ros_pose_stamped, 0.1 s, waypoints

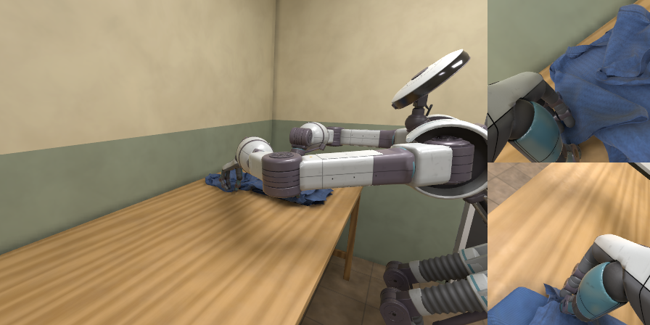R 569 134 60, -1 -26 -97, 2 97 -26, 0, tips 20 48 154, 28 65 156, 5 64 154. L 912 162 25, 0 1 -100, -100 1 0, 29, tips 21 -33 153, 30 -82 155, 6 -82 154. Base. Camera 205 1107 454, 54 -80 -24, -83 -56 0
right_pose: {position: {x: 0.5690, y: 0.1345, z: 0.0601}, orientation: {x: -0.011, y: -0.991, z: 0.130, w: 0.002}}
right_gripper: {position: 0.0000}
right_thumb: {thumb_x: 0.0201, thumb_y: 0.0479, thumb_z: 0.1541}
right_index: {index_x: 0.0280, index_y: 0.0654, index_z: 0.1556}
right_middle: {middle_x: 0.0055, middle_y: 0.0638, middle_z: 0.1540}
left_pose: {position: {x: 0.9125, y: 0.1621, z: 0.0249}, orientation: {x: -0.703, y: 0.711, z: 0.006, w: 0.004}}
left_gripper: {position: 0.0290}
left_thumb: {thumb_x: 0.0212, thumb_y: -0.0330, thumb_z: 0.1532}
left_index: {index_x: 0.0297, index_y: -0.0824, index_z: 0.1547}
left_middle: {middle_x: 0.0055, middle_y: -0.0824, middle_z: 0.1542}
base: {forward: 0.0000, left: 0.0000, turn_left: 0.000}

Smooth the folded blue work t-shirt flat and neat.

right_pose: {position: {x: 0.5691, y: 0.1343, z: 0.0595}, orientation: {x: -0.012, y: -0.992, z: 0.127, w: 0.000}}
right_thumb: {thumb_x: 0.0235, thumb_y: 0.0715, thumb_z: 0.1454}
right_index: {index_x: 0.0285, index_y: 0.0477, index_z: 0.1486}
right_middle: {middle_x: 0.0066, middle_y: 0.0588, middle_z: 0.1507}
left_pose: {position: {x: 0.9124, y: 0.1621, z: 0.0217}, orientation: {x: -0.706, y: 0.708, z: 0.001, w: 0.004}}
left_gripper: {position: 0.0282}
left_thumb: {thumb_x: 0.0215, thumb_y: -0.0333, thumb_z: 0.1531}
left_index: {index_x: 0.0296, index_y: -0.0820, index_z: 0.1548}
left_middle: {middle_x: 0.0056, middle_y: -0.0817, middle_z: 0.1544}
base: {forward: 0.0000, left: -0.0002, turn_left: 0.000}
